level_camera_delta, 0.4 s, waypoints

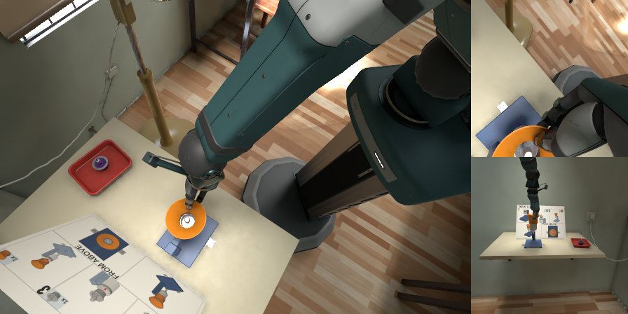R -40 575 125, -26 80 -54, 35 60 72, 0, tips 16 39 123, 22 53 125, 5 55 126. Base. Camera 787, 10 92 39, 99 -11 0

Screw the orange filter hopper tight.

R503500497500499500520t499490501i500512500m500510500
